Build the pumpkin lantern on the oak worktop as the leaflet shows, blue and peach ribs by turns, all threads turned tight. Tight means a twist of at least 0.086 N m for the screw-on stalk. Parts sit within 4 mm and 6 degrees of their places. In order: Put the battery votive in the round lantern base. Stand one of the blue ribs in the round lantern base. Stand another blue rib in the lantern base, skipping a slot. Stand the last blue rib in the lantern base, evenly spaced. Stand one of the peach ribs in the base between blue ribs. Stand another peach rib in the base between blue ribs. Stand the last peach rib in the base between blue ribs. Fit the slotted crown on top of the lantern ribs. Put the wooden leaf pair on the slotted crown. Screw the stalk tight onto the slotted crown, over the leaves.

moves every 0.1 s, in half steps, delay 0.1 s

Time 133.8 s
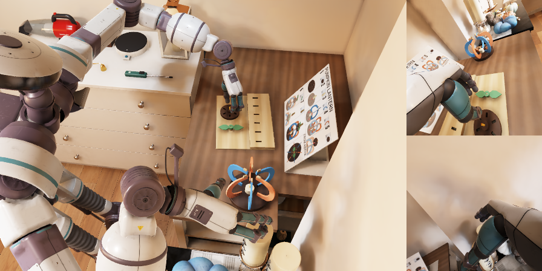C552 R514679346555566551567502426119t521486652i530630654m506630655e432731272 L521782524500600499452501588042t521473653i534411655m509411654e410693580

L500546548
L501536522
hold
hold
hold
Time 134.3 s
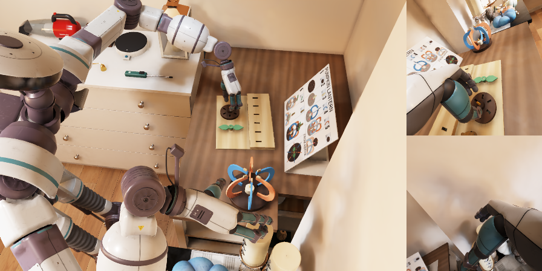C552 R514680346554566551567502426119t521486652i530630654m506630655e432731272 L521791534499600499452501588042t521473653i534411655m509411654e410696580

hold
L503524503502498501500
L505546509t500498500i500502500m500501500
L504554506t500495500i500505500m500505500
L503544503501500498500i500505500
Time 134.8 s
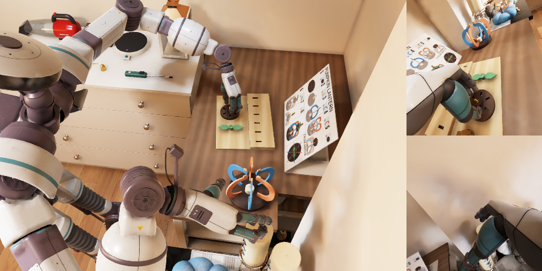C552 R514680346554566551567502426119t521486652i530630654m506630655e432731272 L521797535499600500451499587040t522472653i534412655m509411654e411697580

L502526501t500496500i500505500m500505500
L500510500t500497500i500505500m500505500
Lt500497500i500505500m500505500
Lt500497500i500506500m500505500
Lt500496500i500506500m500505500
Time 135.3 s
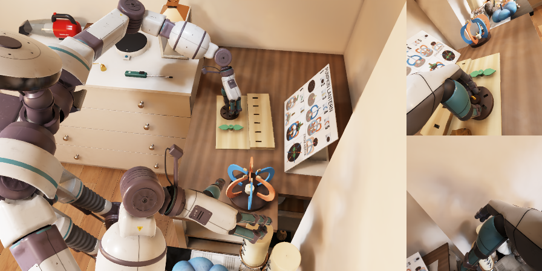C552 R514679346555566551567502426119t521486652i530630654m506630655e432731272 L522801535500600500451500587028t522467653i534419655m509420654e413700579

Lt500496500i500506500m500505500
Lt500496500i500507499m500505500
Lt500501500i499508499m500505500
L497502501i499503499m500505500
L498480499t500498499m500500499
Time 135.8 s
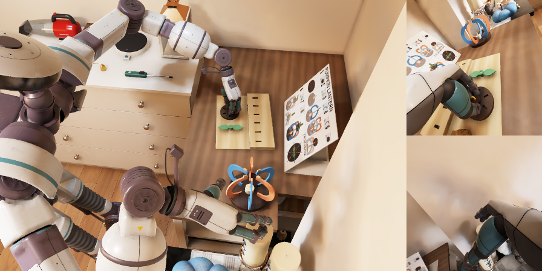C552 R514680346555566551567502426119t521486652i530630654m506630655e432731272 L522801535500600500451500587019t521465653i534424655m509427655e413700579

L501450494t501491498i499503499m500500499e490476507
L506420472t501486497i499505499m499502499e490468507
L506412448t501486497i499506498m499504498e498470504
L507420424t501488497i499508497e507482499
L509434410499502502500m500504498e520488494
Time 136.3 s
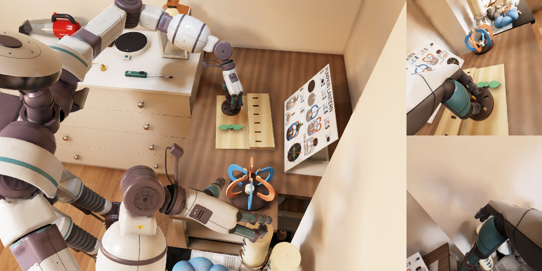C552 R514679346555566551567502426119t521486652i530630654m506630655e432731272 L523785527500600501451500587016t521462653i534424655m509428654e411694580

L513446403i499508498
L514454399500502500500
L513458396500502500500
L510462393
L511468391498502499500e553494475
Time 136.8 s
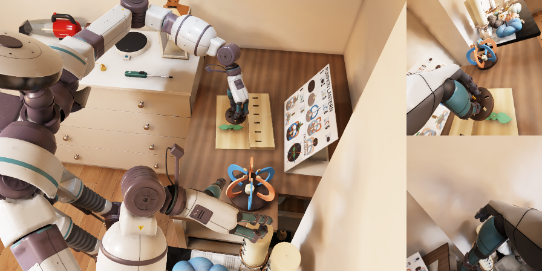C552 R514679346554566551567502426119t521486652i530630654m506630655e432731272 L526771501499600501453499588016t521462653i534424655m509428653e419693577

L513472392498504499500e560492470
L513472392e558494469
L513474392e559496465
L511474391500502500500e564496460
L513472392e566496455
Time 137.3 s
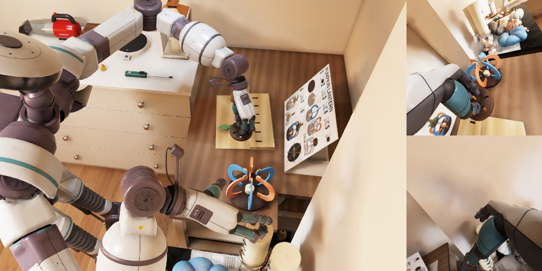C552 R514680346554566551567502426119t521486652i530630654m506630655e432731272 L530764472499600500454499589016t521462653i534424655m509428653e434691569

L514476390498502499500e565494452
L512478389498502499500
L511480391
L511482391500502500500e567494438
L513490392e564494434
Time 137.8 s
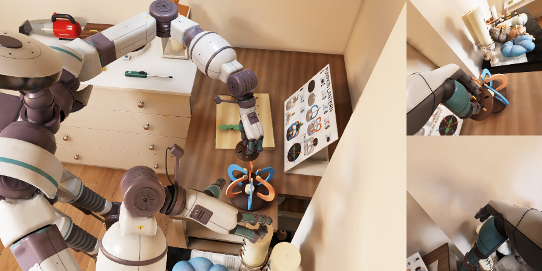C552 R514680346555566551567502426119t521486652i530630654m506630655e432731272 L533758443499600500456499590016t521462653i534424655m509428653e452690556

L513498398498502499500e557498436
L508512429
L503526460
L501520487
L501506498
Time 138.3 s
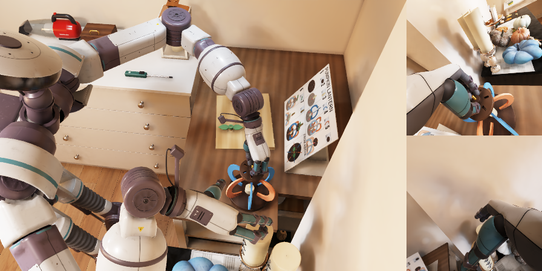C552 R514680346554566551567502426119t521486652i530630654m506630655e432731272 L536761423499600500457499590016t521462653i534424655m509428653e465690542

hold
L500502500500502500500
hold
hold
L500500504497494501500t503489497i498509497m500503499
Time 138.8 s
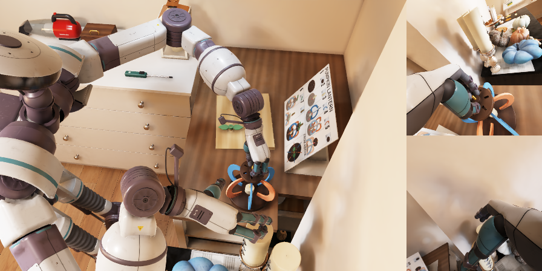C552 R514680346555566551567502426119t521486652i530630654m506630655e432731272 L536761423499600500458500591016t521462653i534424655m509428653e465691541

L501500507494490504500
L501502507492492503500
L502504505494494504500
hold
hold
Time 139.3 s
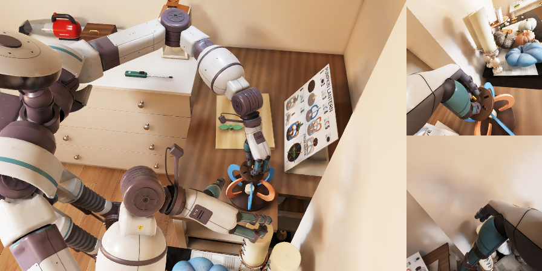C552 R514679346554566551567502426119t521486652i530630654m506630655e432731272 L536761424497600495452503588016t521462653i534424655m509428653e463693543

hold
hold
hold
hold
L500506500
L501510498
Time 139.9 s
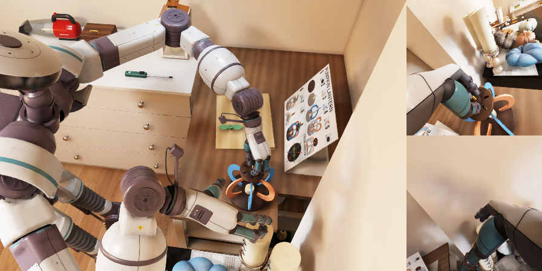C552 R514679346555566551567502426119t521486652i530630654m506630655e432731272 L536762424497600495452503588016t521462653i534424655m509428653e463693543

L501512498
L500512500
L500512500
L500512500
L500510500
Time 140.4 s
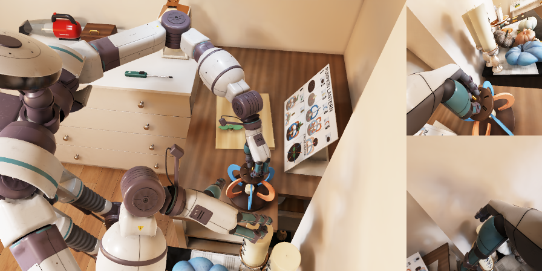C552 R514680346554566551567502426119t521486652i530630654m506630655e432731272 L536765424496600495452503588016t521462653i534424655m509428653e464694543

hold
Lt502489498m500502500
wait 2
L500502500
L500500500t501491498i499506498m500501499
Lt500497500i500502500m500501500
Lt500501500i500499500m500499500
hold
Lt500501500m500499500
Lt500501500i500499500m500499500
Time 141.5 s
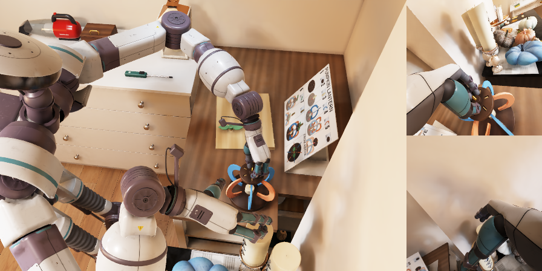C552 R514679346555566551567502426119t521486652i530630654m506630655e432731272 L536765424497600495452503588019t521464653i534422655m509427654e464695543

Lt500503500i500497500m500497500
Lt501506500i500494500m500491500
Li500496499m500491500
Lt501505499m500494500
L500496500
L500476500t500504500i500496500m500496500e500484504
L499454506t500501500e496474509
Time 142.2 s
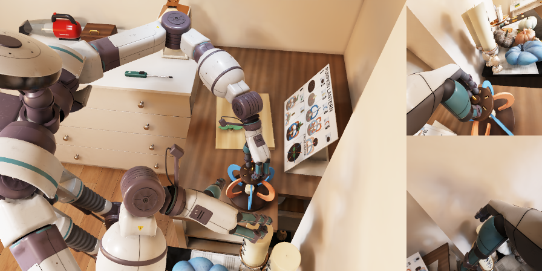C552 R514680346554566551567502426119t521486652i530630654m506630655e432731272 L536765424496600495452502588032t522470653i534418654m509418654e464695543

L495444531500504500500t500499500e482474525
L489446559501510498500t500498500e467480540
L484476585500516500500e453496551
L485502596500518500500e448508553
L486526601500518500500e448518549
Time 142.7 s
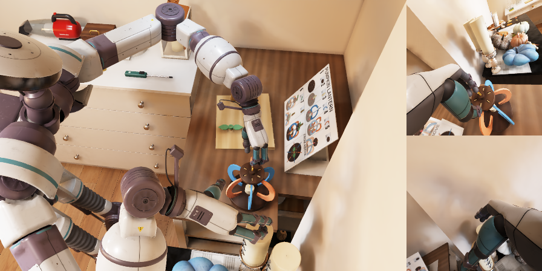C552 R514679346555566552567502426119t521486652i530630654m506630655e432731272 L534754435498600496458503591036t522471653i534414654m509414654e457690551

L485538598501518498500e449520545
L486538595501518498500
L484546594502516501500
L485546592502516501500
L486546590503518499500e462512527
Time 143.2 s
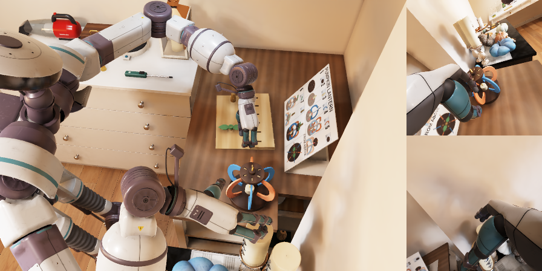C552 R514680346554566552567502426119t521486652i530630654m506630655e432731272 L530763461498600496473503596036t522470653i534414654m509414654e443695562

L486550590503518499500e465508524
L484550589503516499500e467510520
L485552588502516501500e469514517
L487552588503516499500e471512516
L485556588503516499500e477514512
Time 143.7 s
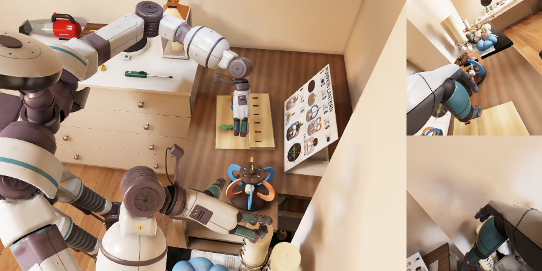C552 R514679346555566552567502426119t521486652i530630654m506630655e432731272 L526776485499600498489502599036t522470653i534414654m509414654e433698569

L486556586503514499500e480514511
L489558578502514501500e487514505
L488562567502512501500
L493554545503508499500
L496544524503504499500
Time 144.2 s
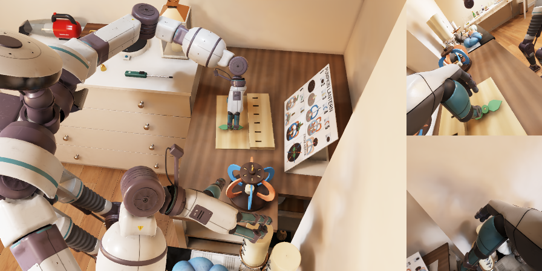C552 R514679346555566551567502426119t521486652i530630654m506630655e432731272 L522791506500600498502502600036t522470653i534414654m509414654e428703571

L499524508502502501500
hold
hold
hold
L501514498
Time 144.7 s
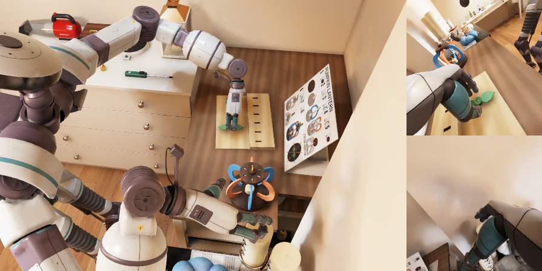C552 R514679346555566551567502426119t521486652i530630654m506630655e432731272 L522797509500600500504500600036t522470653i534414654m509414654e429705570

L501528498i500501500m500501500
L499532497t500496500i500504500m500504500
L500524500
L500514500i500504500m500504500
Lt499497500i500504500m500504500
